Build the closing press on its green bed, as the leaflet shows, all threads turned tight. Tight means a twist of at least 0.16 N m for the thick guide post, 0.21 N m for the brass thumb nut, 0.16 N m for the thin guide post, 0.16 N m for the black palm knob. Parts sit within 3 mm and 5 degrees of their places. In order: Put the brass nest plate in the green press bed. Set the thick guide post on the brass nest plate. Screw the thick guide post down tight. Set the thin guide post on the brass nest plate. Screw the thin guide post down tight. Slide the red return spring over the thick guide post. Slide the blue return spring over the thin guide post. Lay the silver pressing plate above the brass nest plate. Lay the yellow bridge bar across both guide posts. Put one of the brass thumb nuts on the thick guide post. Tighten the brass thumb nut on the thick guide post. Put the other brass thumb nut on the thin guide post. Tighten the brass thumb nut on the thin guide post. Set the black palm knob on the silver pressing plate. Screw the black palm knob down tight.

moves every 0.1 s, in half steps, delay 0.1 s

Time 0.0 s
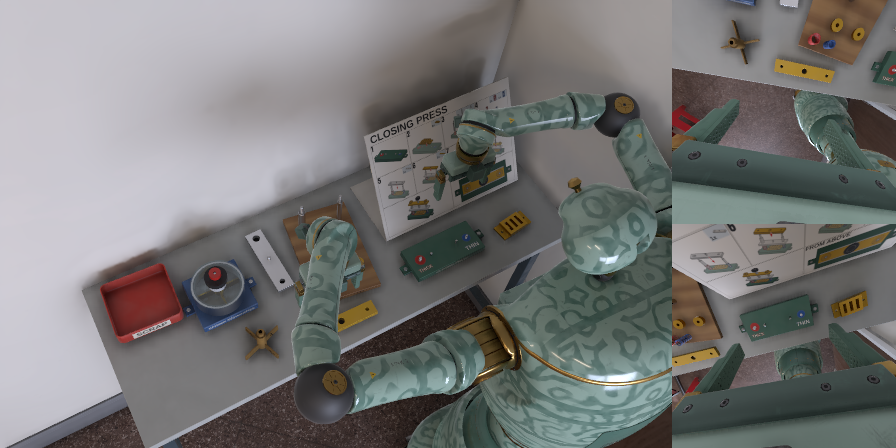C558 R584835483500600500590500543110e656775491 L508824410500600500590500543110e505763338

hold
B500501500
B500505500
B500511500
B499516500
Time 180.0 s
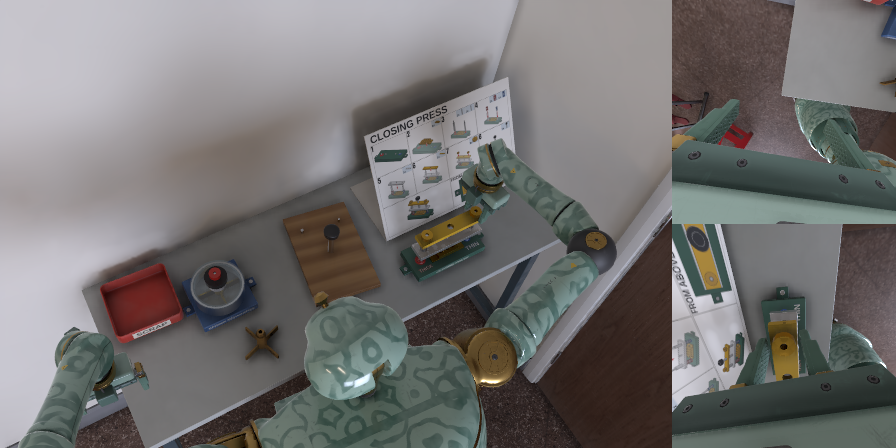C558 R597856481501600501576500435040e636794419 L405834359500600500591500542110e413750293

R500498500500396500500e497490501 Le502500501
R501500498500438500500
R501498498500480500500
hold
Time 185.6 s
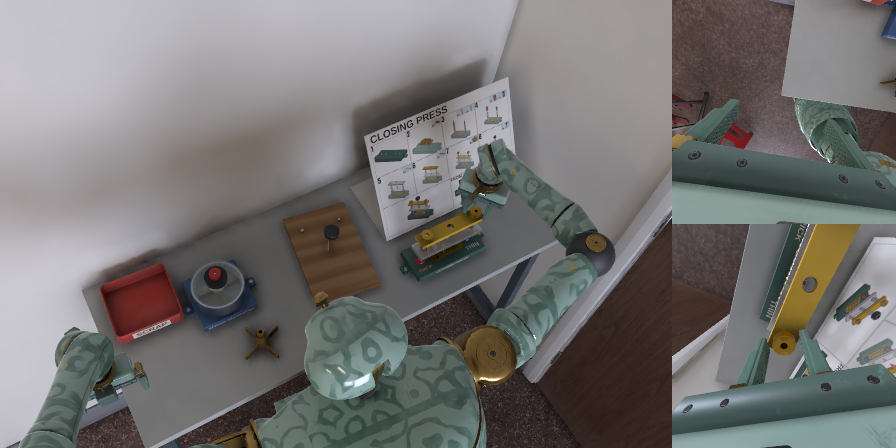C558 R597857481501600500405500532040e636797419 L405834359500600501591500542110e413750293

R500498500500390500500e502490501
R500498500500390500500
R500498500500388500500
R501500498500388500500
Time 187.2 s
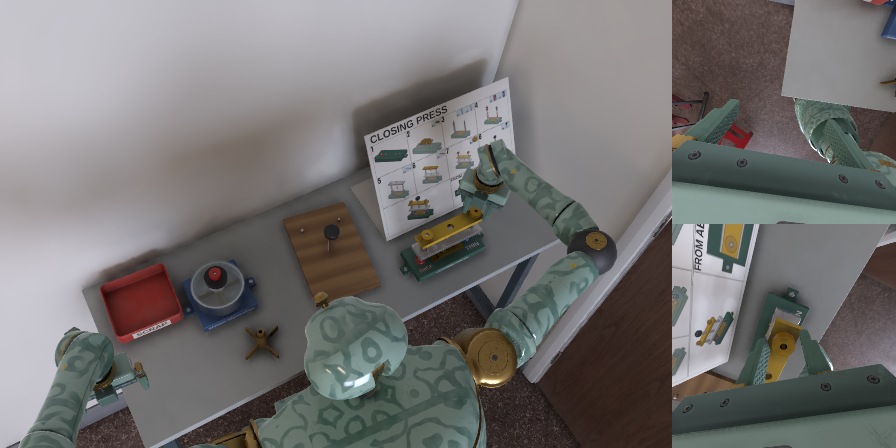C558 R597856481500600501590500456040e636794419 L405834359500600500591500542110e413750293

R500498500500500500460
hold
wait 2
R501500498500502500500
R501500498500530500500
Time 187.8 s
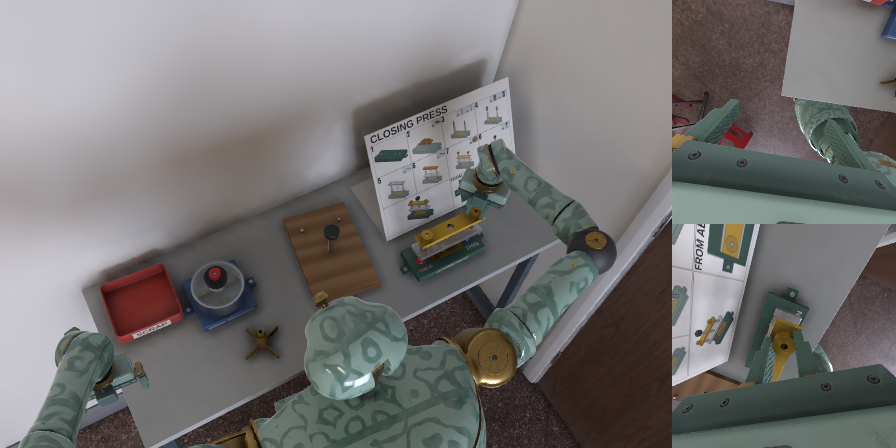C558 R597856481500600500590500456025e636794419 L405834359500600500591500542110e413750293

R501500498500574500500e502498501
R501500498500602500500
R501500498499610502500
R501500498499612502500
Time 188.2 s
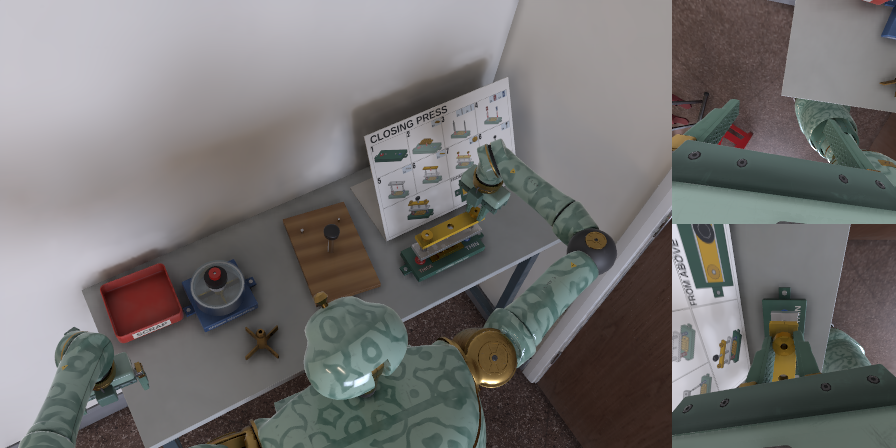C558 R597856481501600500551500414025e636795419 L405834359500600500591500542110e413750293

R500500500500612500500
R500500500499610502500
R500500500499610502500e502496501
R501500498500610500500
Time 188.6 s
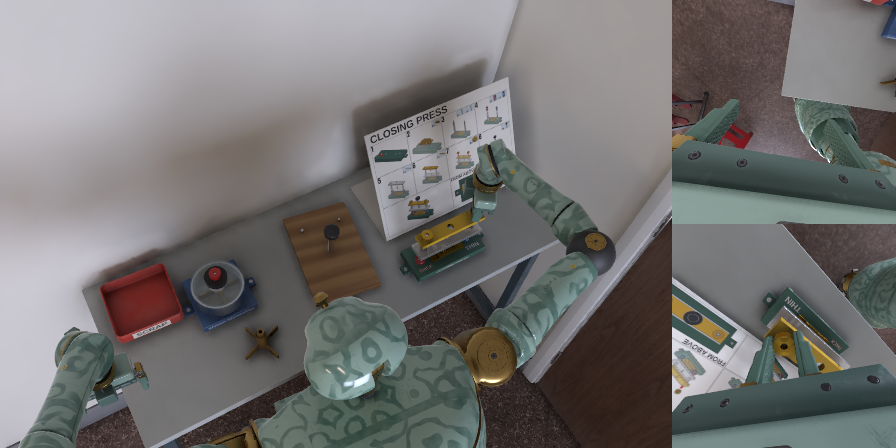C558 R597856481501600500479500402025e636796419 L405834359500600501591500542110e413750293

R501500498500612500500
R500500500499612502500
R500500500499610502500
R500500500500610500500
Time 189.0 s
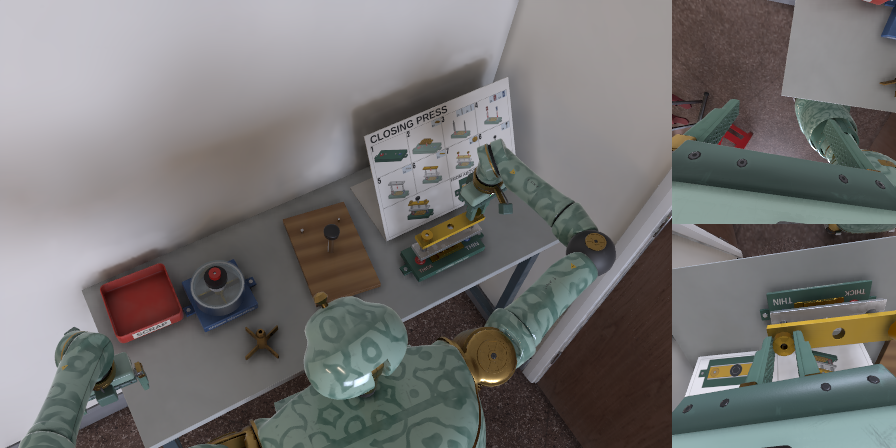C558 R597857481501600500408501461025e636796419 L405834359500600501591500542110e413750293

R500500500502612501500
R501500498501612503500
R500500500501610503500e503496499
R500500500499610502500
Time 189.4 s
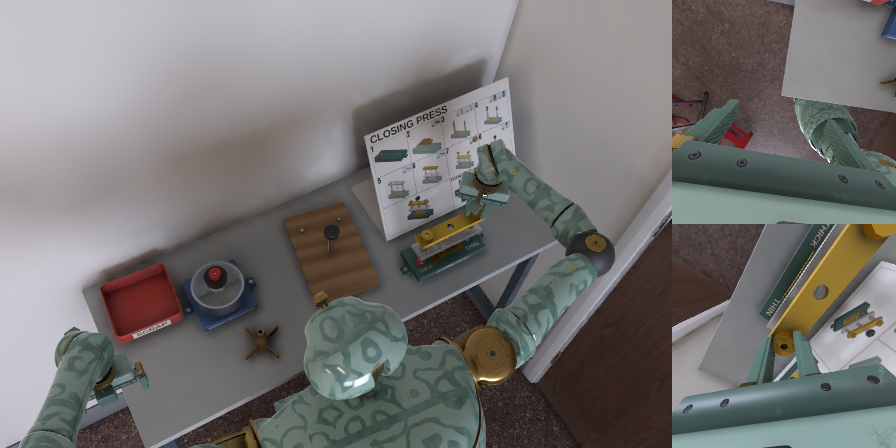C558 R597857481501600500410501543025e636796419 L405834359500600500591500542110e413750293

R500500500499610502500
R501500498502610501500
R501500498502612501500
R501500498499612502500
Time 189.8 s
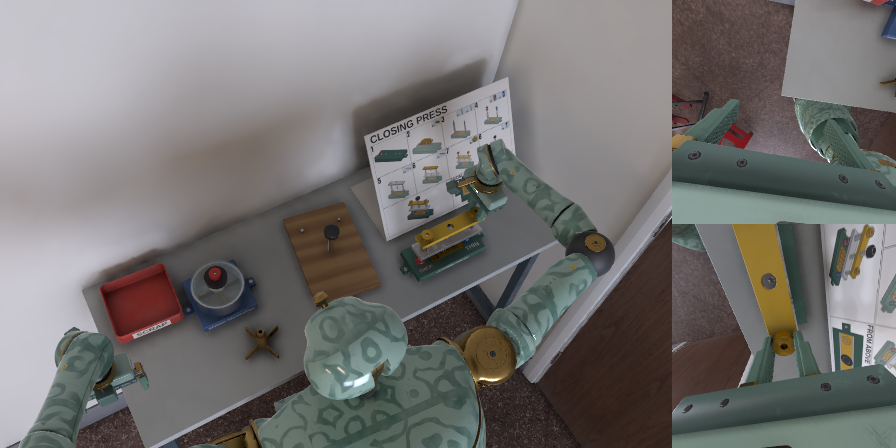C558 R597857481501600500472500596025e636797419 L405834359500600500591500542110e413750293

R501500498499610502500
R501500498502610501500
R501500498500612500500
R501500498499612502500
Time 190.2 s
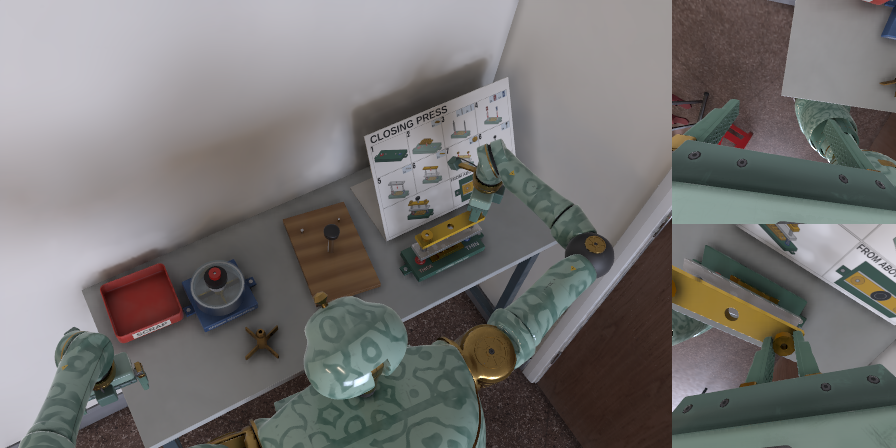C558 R597857481501600500553499585025e636799419 L405834359500600500591500542110e413750293

R501500498499610502500e500500500
R501500498500582500500
R501500498500536500500
hold
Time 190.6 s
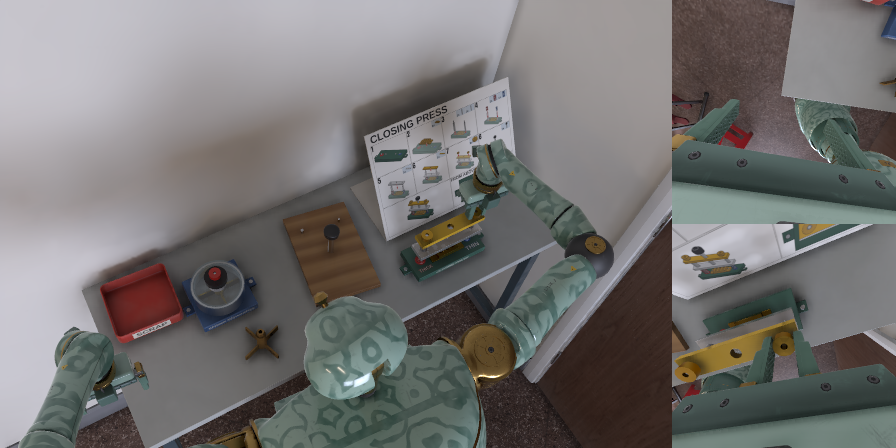C558 R597857481501600500594499534025e636799419 L405834359500600500591500542110e413750293

hold
R501500498500500500515
hold
hold
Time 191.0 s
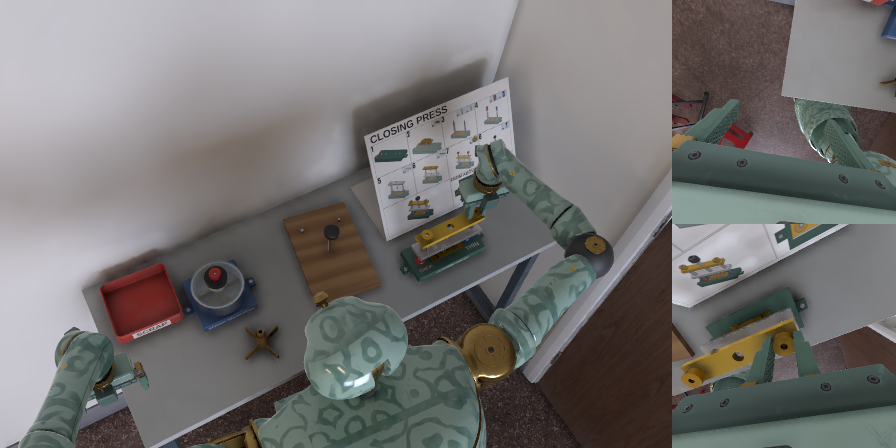C558 R597857481501600500595499531040e636799419 L405834359500600500591500542110e413750293

R500498500
R500498500500490500500
R500498500500448500500
R500498500500408500500
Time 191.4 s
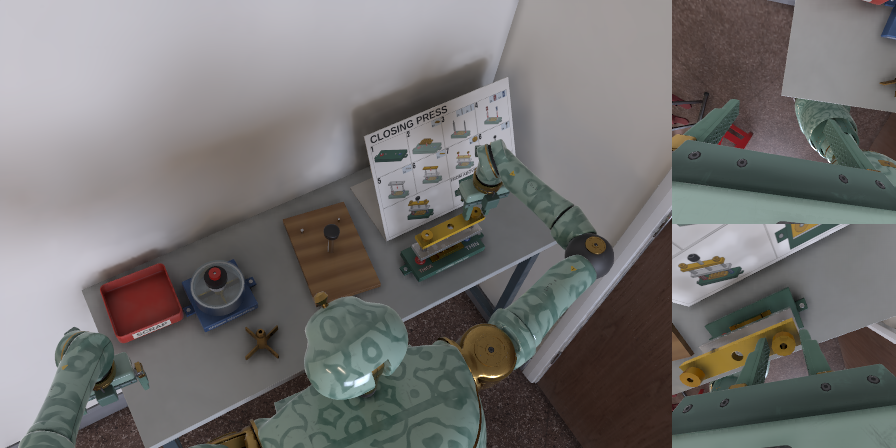C558 R597857481501600500592499539040e636799419 L405834359500600500591500542110e413750293

R500498500500392500500
R501500498500390500500
R501500498500390500500e504492497
R500500500502390501500
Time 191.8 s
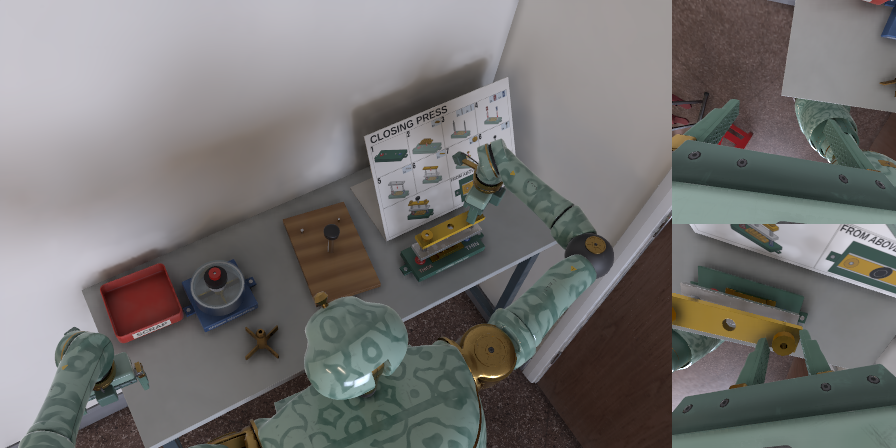C558 R597857481500600500544500590040e636799419 L405834359500600500591500542110e413750293

R500498500502390501500
R501498498501390498500
R501500498501388498500
R500500500501388498500
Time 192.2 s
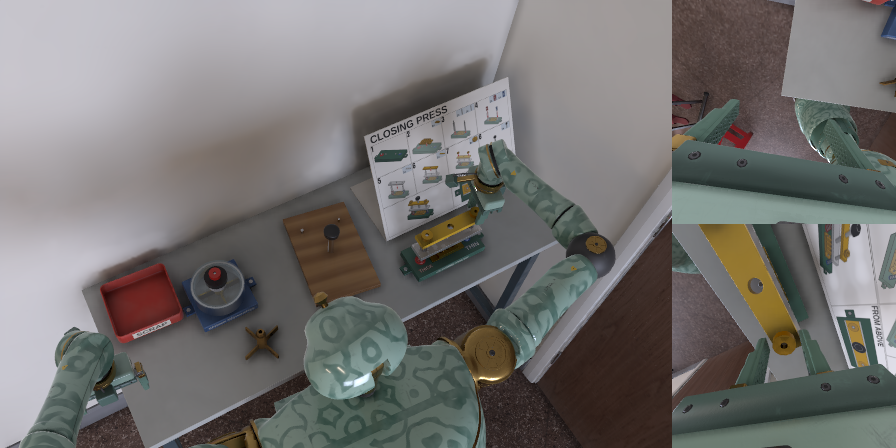C558 R597857481500600500463500593040e636798419 L405834359500600501591500542110e413750293

R500500500500390500500e499492502
R500498500500390500500
R500498500500390500500
R500500500501390498500
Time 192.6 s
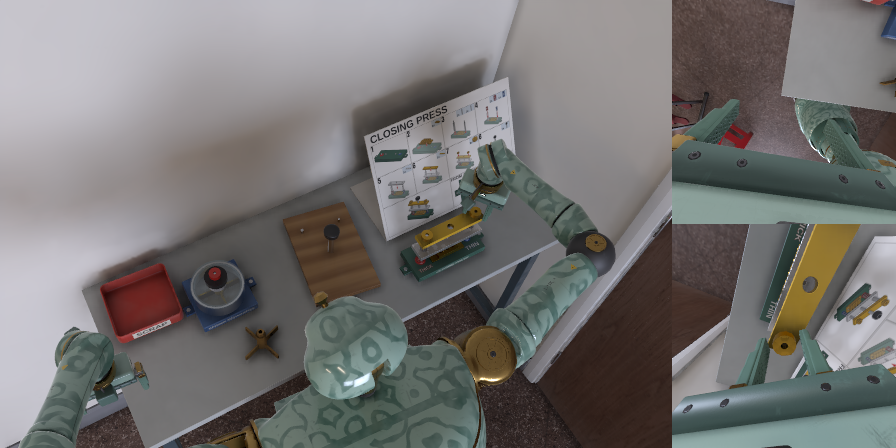C558 R597857481500600500403500523040e636796419 L405834359500600501591500542110e413750293

R500498500502390501500
R501498498500390500500
R501500498500390500500e502490501
R498500499500388500500
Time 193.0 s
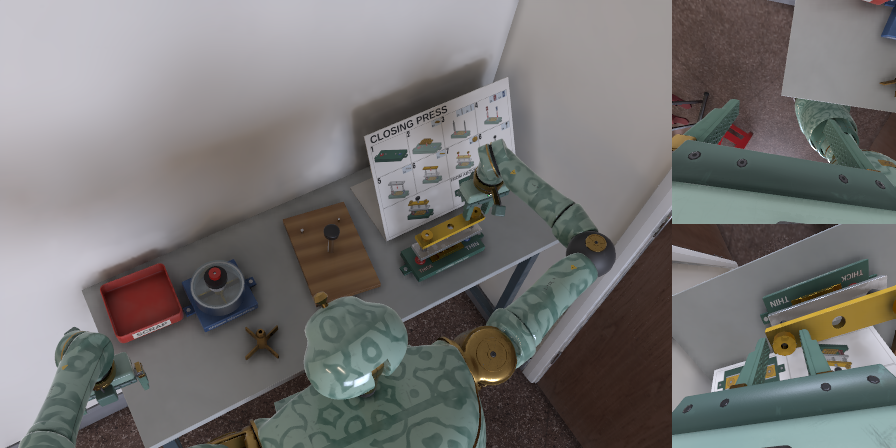C558 R597857481500600500412500452040e636796419 L405834359500600500591500542110e413750293

R498498499500388500500
R500498500502390501500
R500498500502390501500
R501498498501390498500
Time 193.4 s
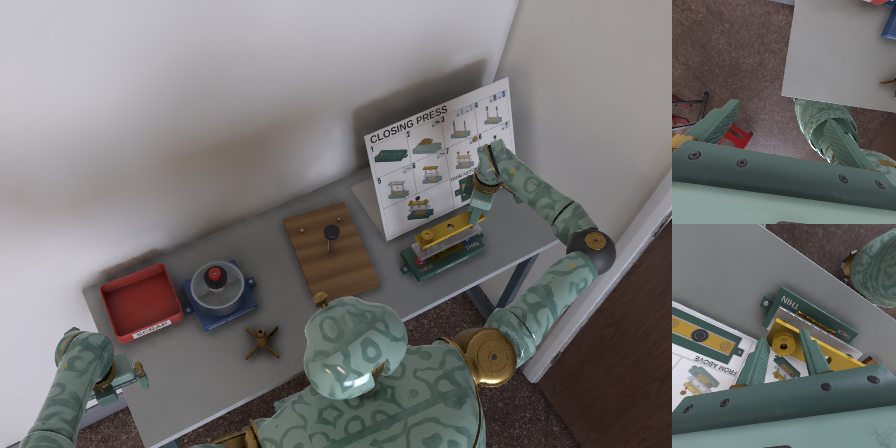C558 R597857481500600500478500402040e636795419 L405834359500600500591500542110e413750293

R501500498501390498500
R500500500500390500500
R500500500500390500500e499492502
R500500500500400500500
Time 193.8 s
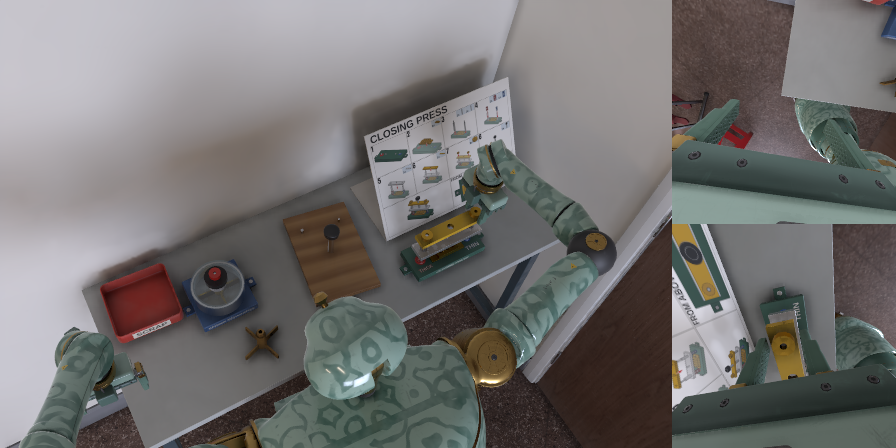C558 R597857481500600500567500426040e636794419 L405834359500600500591500542110e413750293

R501498498500440500500
hold
hold
R500498500500500500460
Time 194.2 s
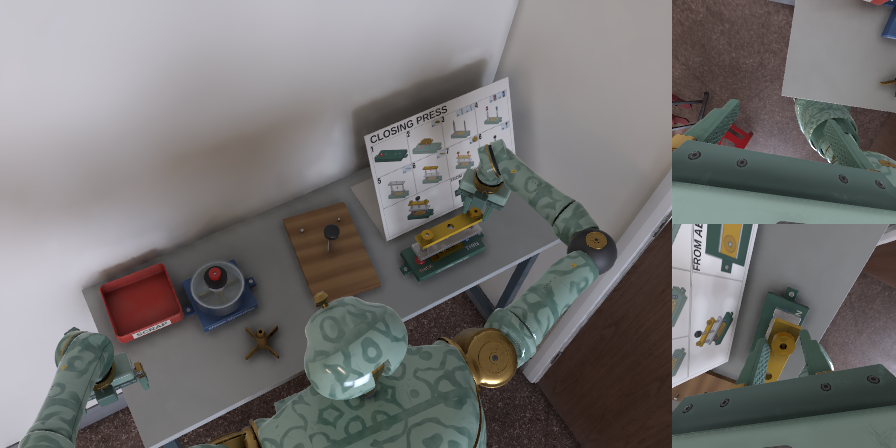C558 R597857481500600500589500455040e636794419 L405834359500600500591500542110e413750293

hold
hold
hold
hold
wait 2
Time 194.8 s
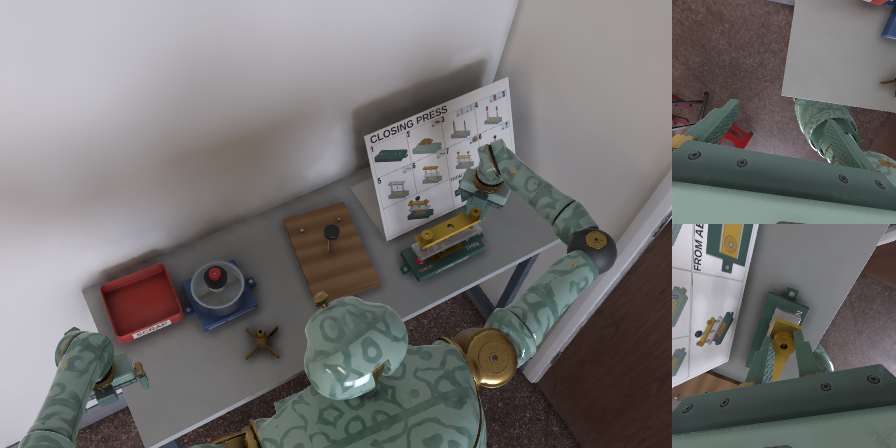C558 R597857481500600500589500455025e636794419 L405834359500600500591500542110e413750293

hold
R501500498500502500500
R501500498500530500500
R501500498500574500500
R501500498500602500500
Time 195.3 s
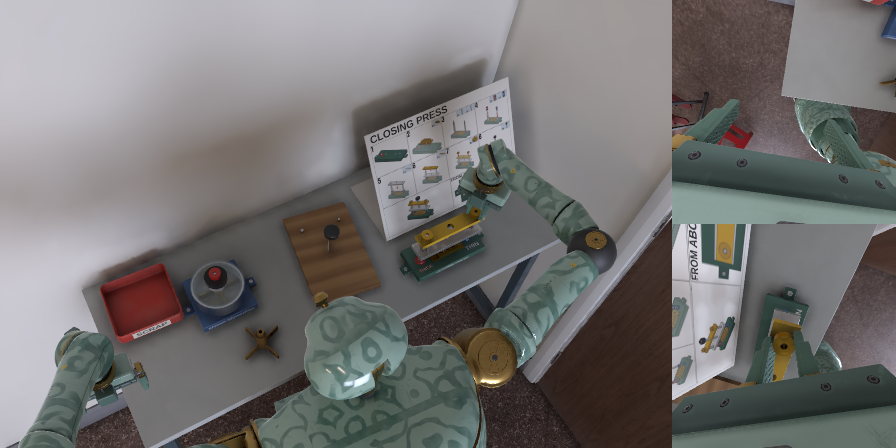C558 R597857481500600500574500433025e636794419 L405834359500600500591500542110e413750293

R501500498500610500500
R501500498500610500500
R500500500500610500500e499498502
R500500500499610502500
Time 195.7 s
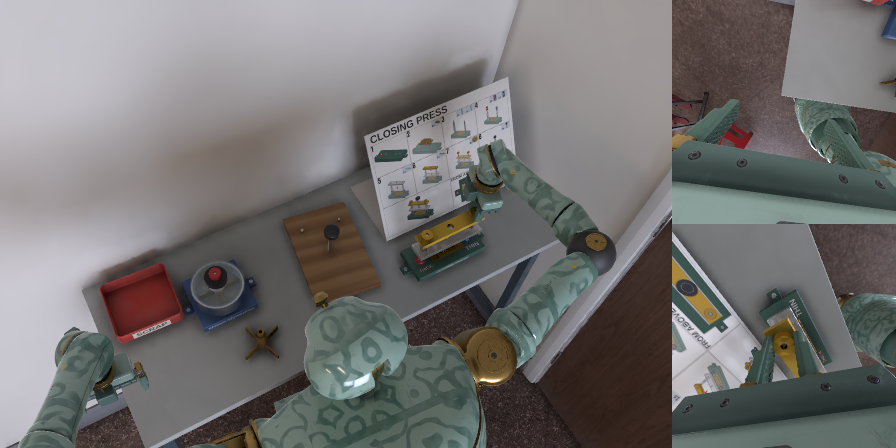C558 R597857481501600500499500400025e636795419 L405834359500600500591500542110e413750293

R500500500500610500500
R500500500500612500500
R500500500501612503500
R500500500501610503500
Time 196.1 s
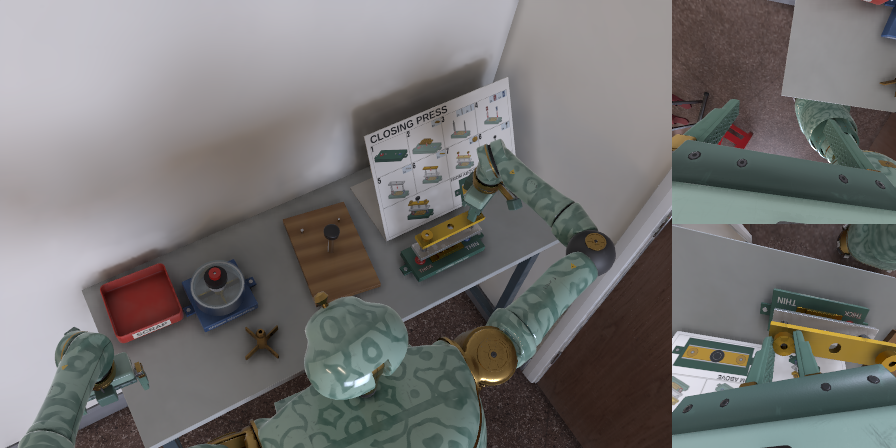C558 R597857481501600500432501427025e636796419 L405834359500600500591500542110e413750293

R500500500500610500500
R500500500500610500500e502496501
R500500500501610503500
R500500500501612503500
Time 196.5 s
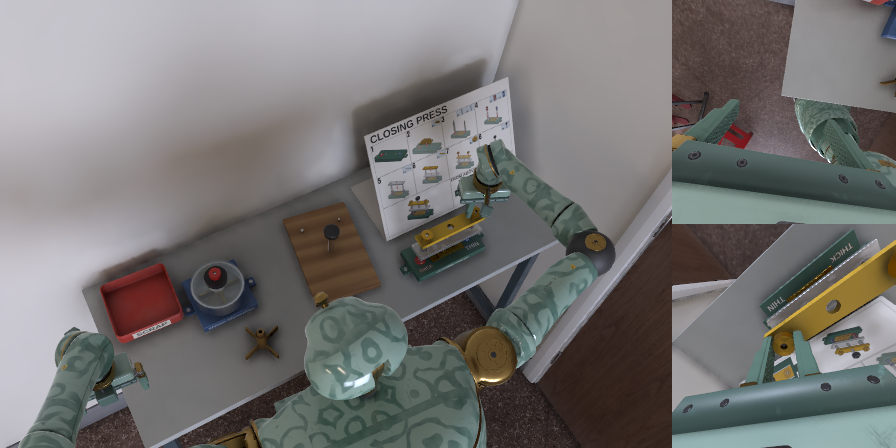C558 R597857481501600500400501502025e636796419 L405834359500600501591500542110e413750293

R500500500500612500500
R500500500502610501500
R500500500502610501500
R502500501501610503500
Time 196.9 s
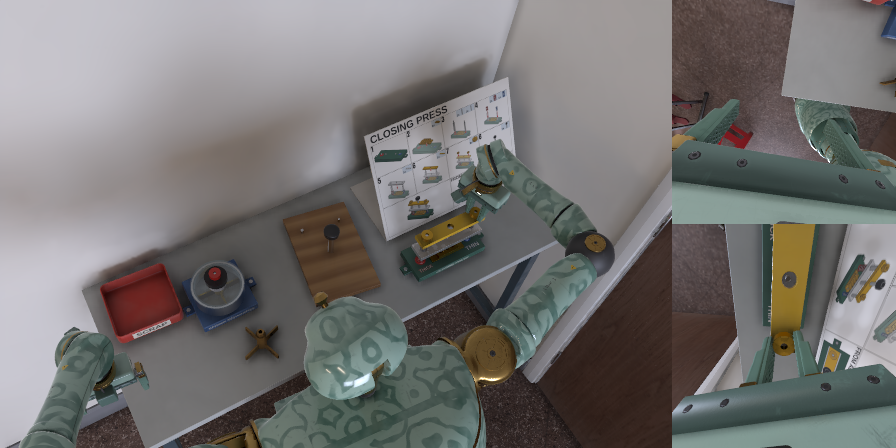C558 R597857481501600500444501583025e636797420 L405834359500600501591500542110e413750293

R502500501501610503500
R502500501502610501500e503496499
R502500501502612501500
R502500501500612500500
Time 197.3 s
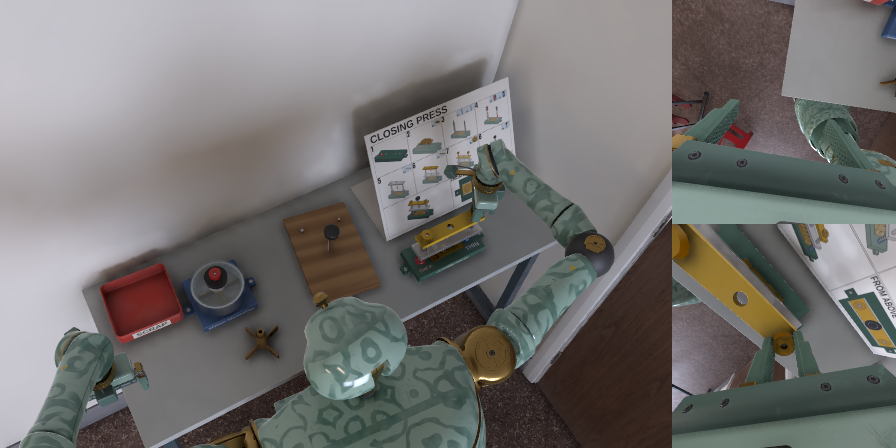C558 R597857481501600500514500599025e636797419 L405834359500600501591500542110e413750293

R503500499500610500500
R501500498502610501500
R501500498500610500500
R501500498500582500500
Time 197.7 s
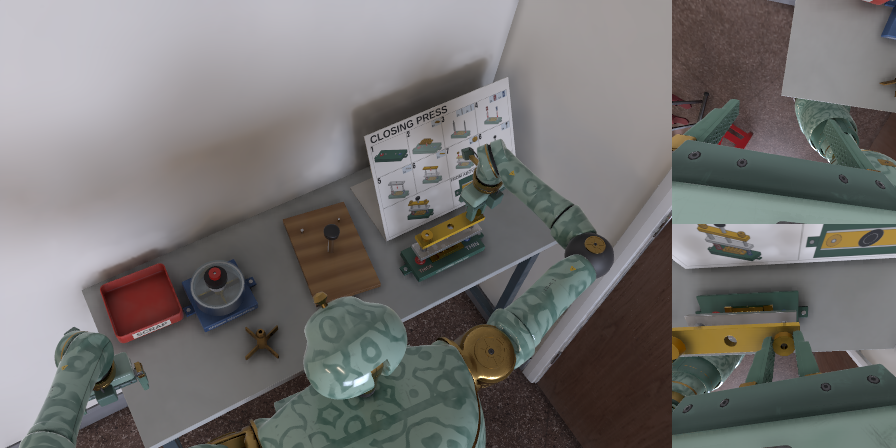C558 R597857481501600500583500555025e636798419 L405834359500600500591500542110e413750292

R501500498500536500500
R501500498500508500500
hold
R501500498500500500515
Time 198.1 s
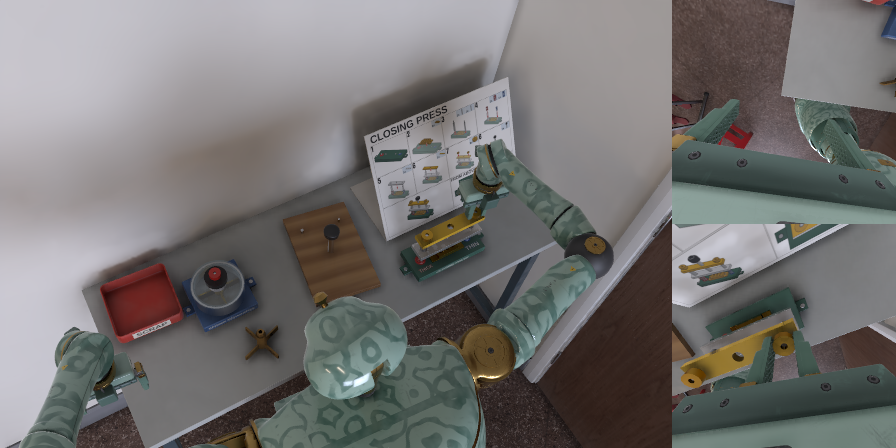C558 R597857481501600500595500531025e636799419 L405834359500600500591500542110e413750293

hold
hold
R500498500500470500500
R500498500500422500500
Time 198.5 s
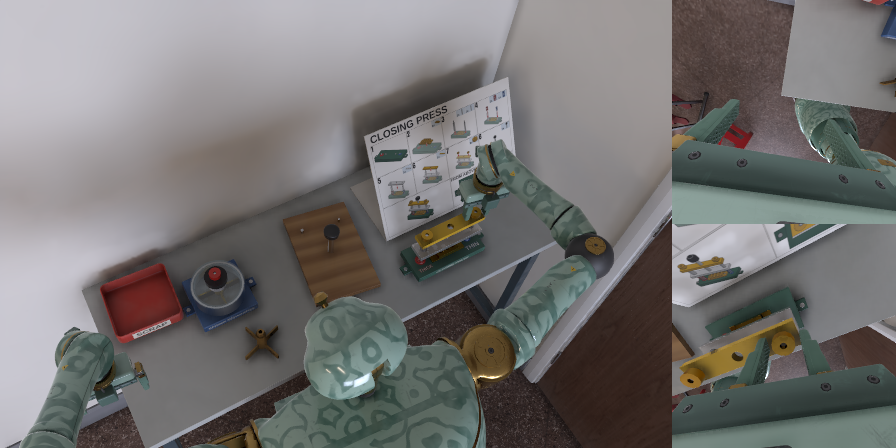C558 R597857481501600500592500540040e636799419 L405834359500600500591500542110e413750293

R500500500500394500500
R500500500502386501500e499492502
R500498500502386501500
R500498500501386498500
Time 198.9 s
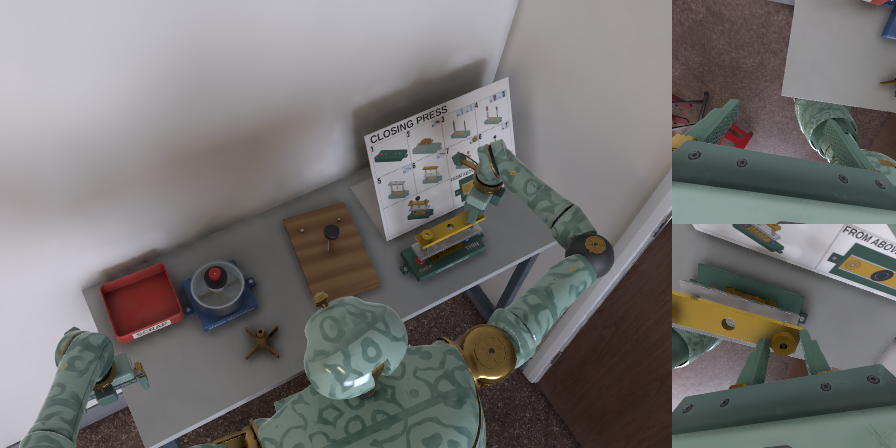C558 R597857481500600500542500591040e636798419 L405834359500600500591500542110e413750293

R501500498501386498500
R500500500500386500500
R501498498500386500500
R501498498501386498500e502490501
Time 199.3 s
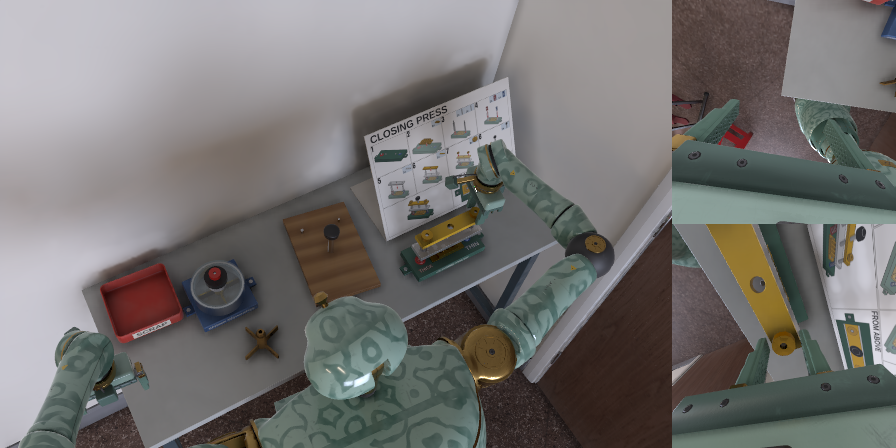C558 R597857481500600500457500590040e636798419 L405834359500600500591500542110e413750293

R500500500501386498500
R498498499500386500500
R500500500500386500500
R501500498500386500500
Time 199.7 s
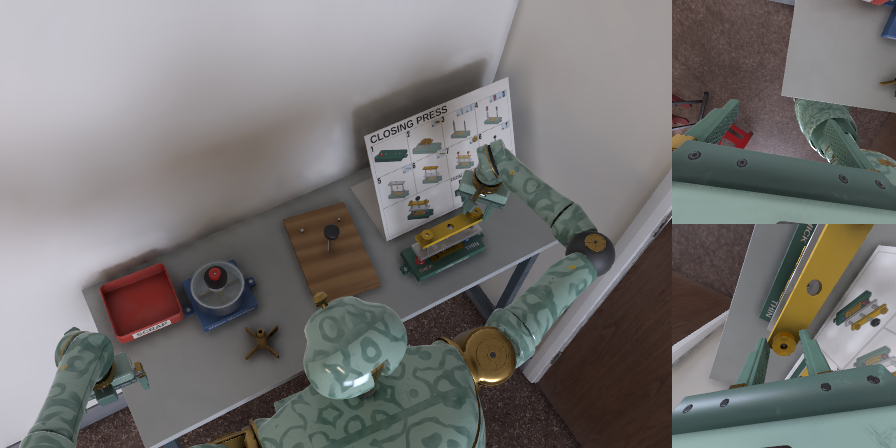C558 R597857481501600500401501515040e636796419 L405834359500600501591500542110e413750292

R501498498500386500500
R500498500500386500500
R500500500500386500500e500492500
R500500500500386500500
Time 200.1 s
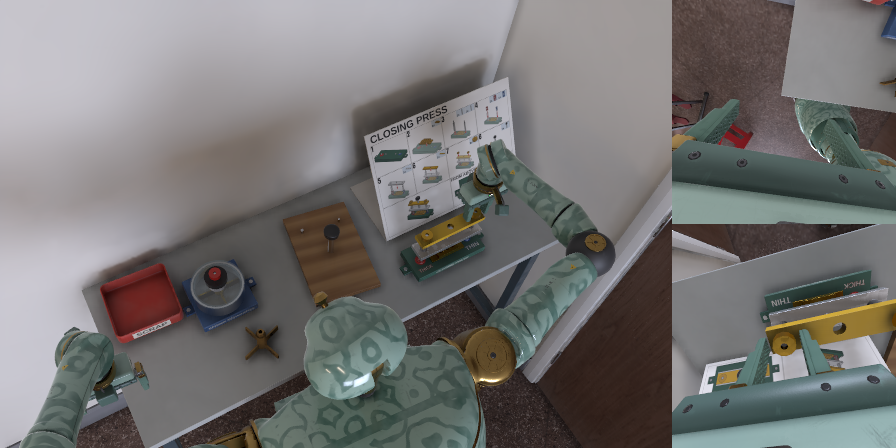C558 R597857481501600500418500442040e636796419 L405834359500600500591500542110e413750293

R500498500500416500500
R500498500502464501500
R500498500502492501500
hold
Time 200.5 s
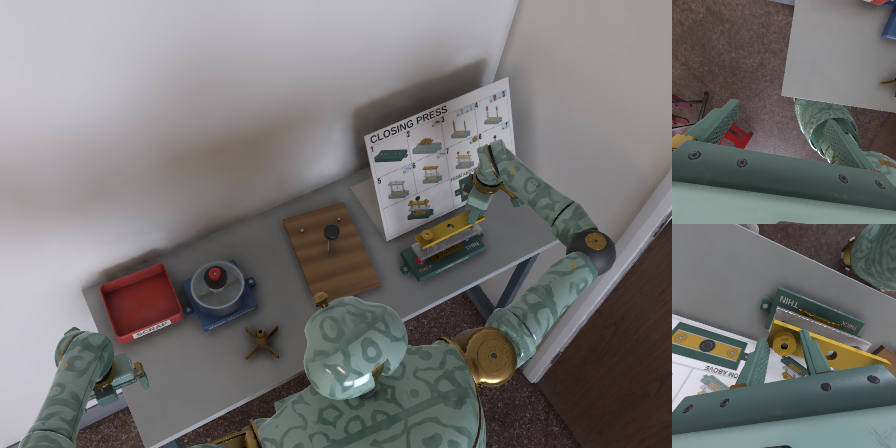C558 R597857481500600500455501411040e636795419 L405834359500600500591500542110e413750293

R499500497500500500460
hold
hold
hold
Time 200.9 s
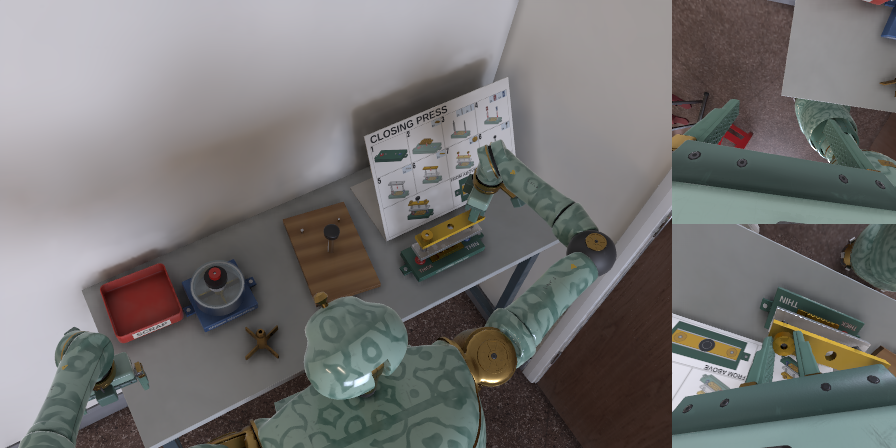C558 R597857481500600501455501410025e636795419 L405834359500600500591500542110e413750293

R500500500500502500500
R500500500500532500500
R501500498500578500500
R501500498500606500500
R501500498499614502500
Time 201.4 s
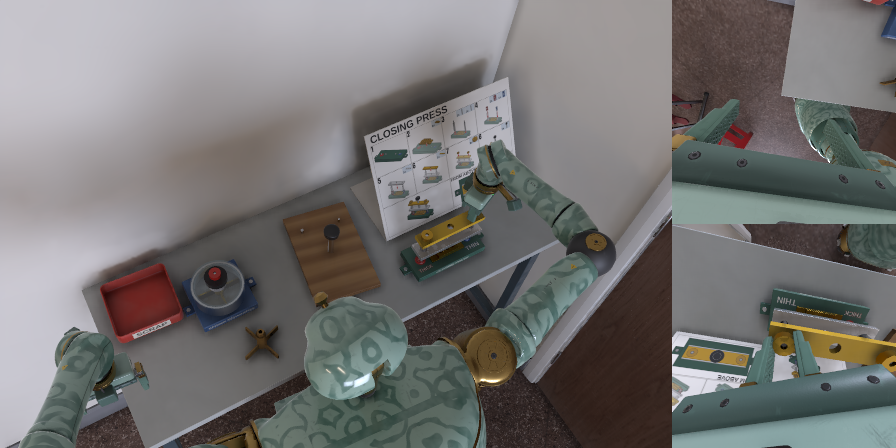C558 R597857481501600501425501434025e636796419 L405834359500600500591500542110e413750293

R501500498499616502500
R501500498499616502500e501494503
R501500498499616502500
R500500500499616502500
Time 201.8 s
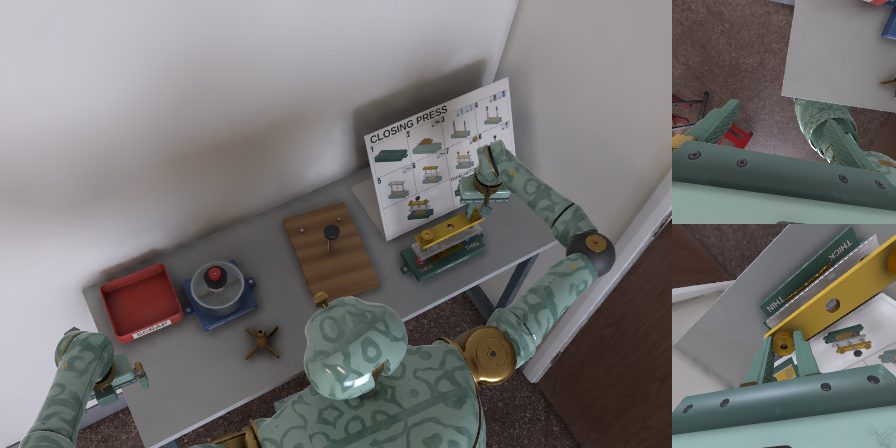C558 R597857481501600501401501516025e636796419 L405834359500600500591500542110e413750293

R501500498499616502500
R501500498499616502500
R501500498499606502500
R501500498501590503500
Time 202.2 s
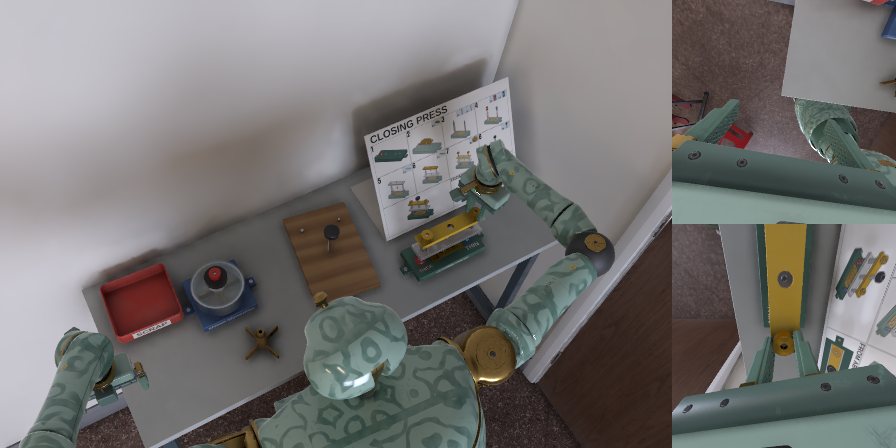C558 R597857481501600500441501581025e636797419 L405834359500600500591500542110e413750293

R501500498502570501500
R501500498500552500500
R501500498502540501500
R501500498502532501500
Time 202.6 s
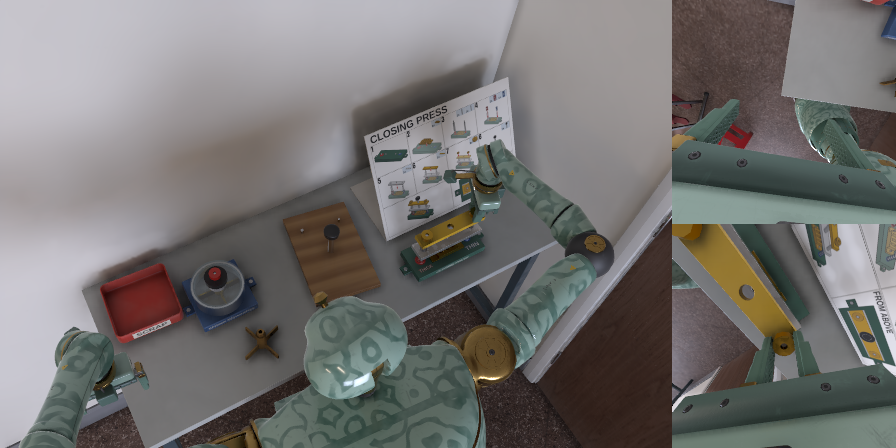C558 R597857481501600500492500600025e636798419 L405834359500600500591500542110e413750293

R501500498500522500500
hold
hold
R501500498500502500534
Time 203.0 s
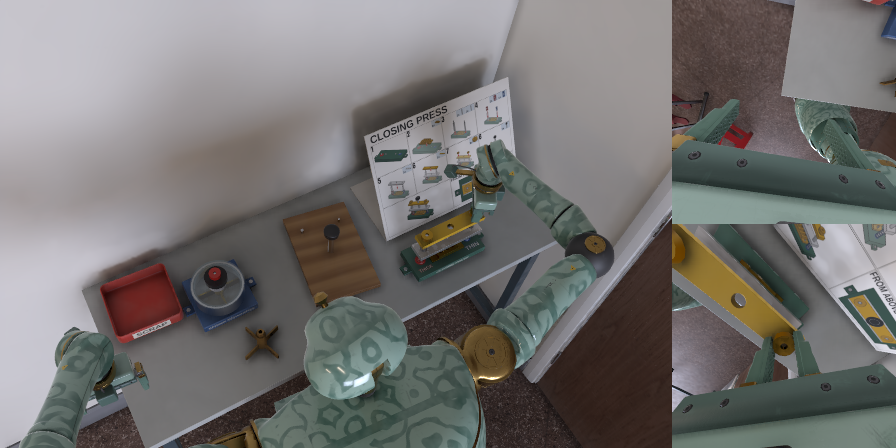C558 R597857481501600500507500600025e636798419 L405834359500600500591500542110e413750293

hold
hold
R500498500
R498492499
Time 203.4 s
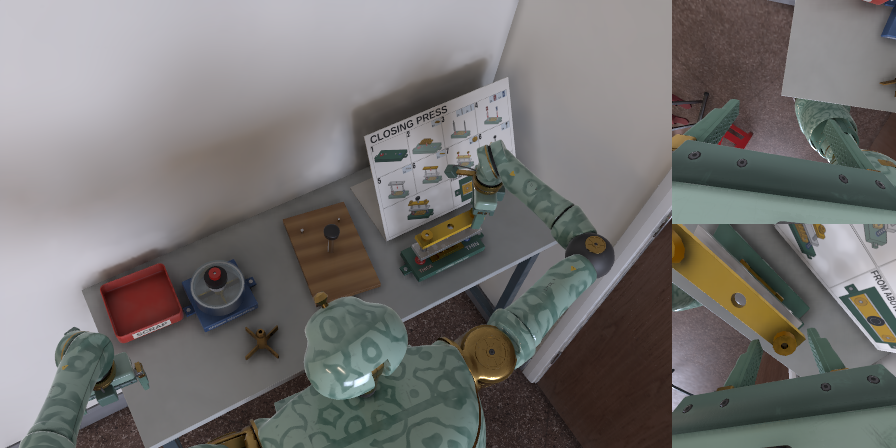C558 R597857480501600500508500600059e636798419 L405834359500600500591500542110e413750293

R496468500500498500500
R488444498500494500500
R457432495500484500500
R425438492500476500500e475468525
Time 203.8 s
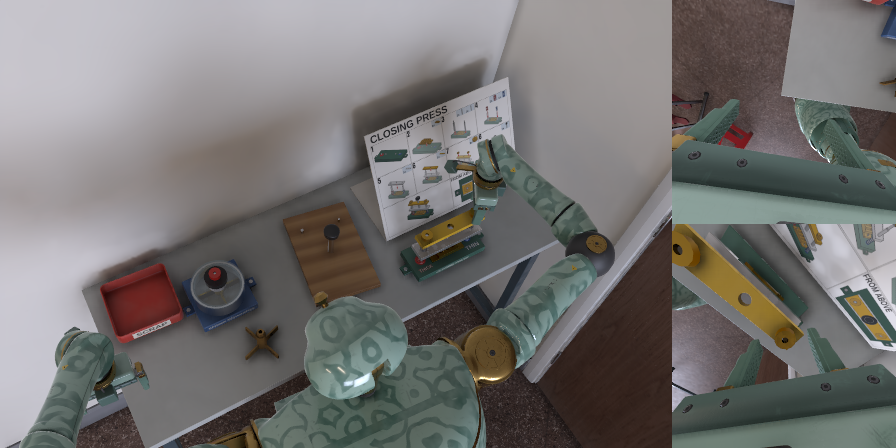C558 R595849480501600500505500600059e634795421 L405834359500600501591500542110e413750293

R404464490500472500500
R393488489500468500500
R388508488500466500500
R389518487499464502500
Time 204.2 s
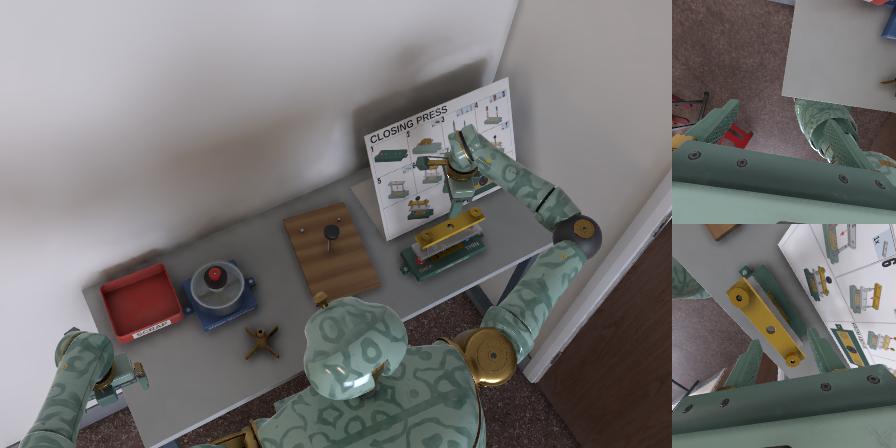C558 R576842478501600500485500599059e627791427 L405834359500600500591500542110e413750293

R389524487499462502500
R390524489500460500500
R390524489500462500500
R388526488501464503500e420500535
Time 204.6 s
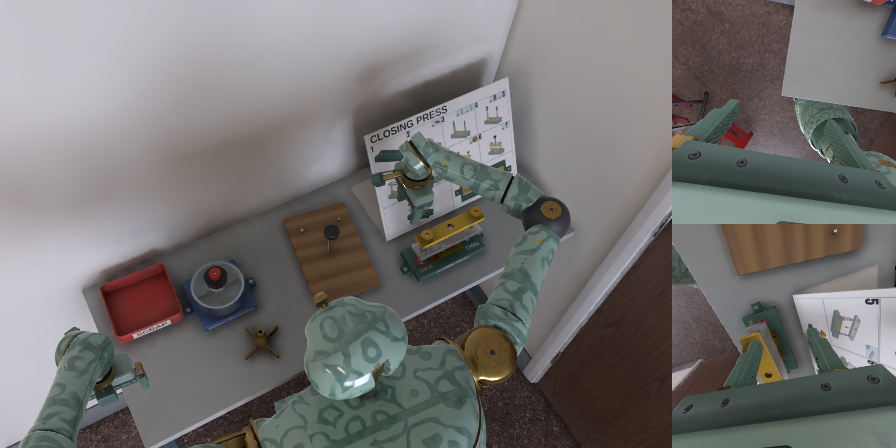C558 R549848475501600500454501589059e608791439 L405834359500600500591500542110e413750293

R388526488501464503500
R391524488502466501500
R395524489502472501500
R404520492499476502500
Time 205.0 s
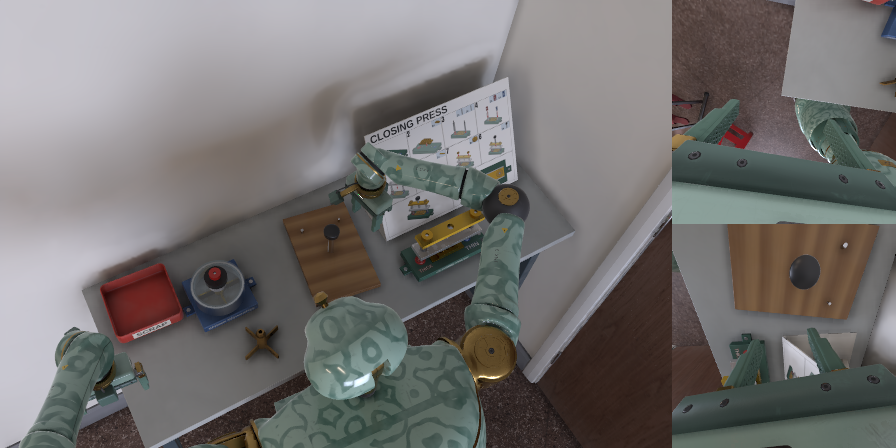C558 R527853472501600500434501576059e593791444 L405834359500600500591500542110e413750293

R429516494499482502500
R453510495502490501500
R477504497
hold
